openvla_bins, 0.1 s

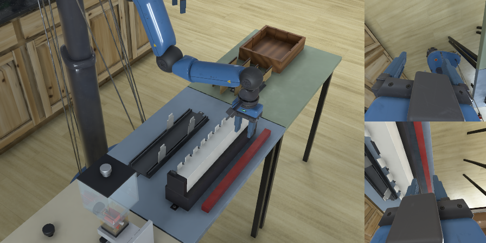R 218 31 1494, -1 76 65, 82 38 -43, 40. L -19 -605 2234, 0 76 65, 41 60 -69, 94. Base. Camera 1202, 0 -76 -65

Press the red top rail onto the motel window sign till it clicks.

128 135 135 128 128 128 108 128 128 128 128 128 128 255 128 128 128
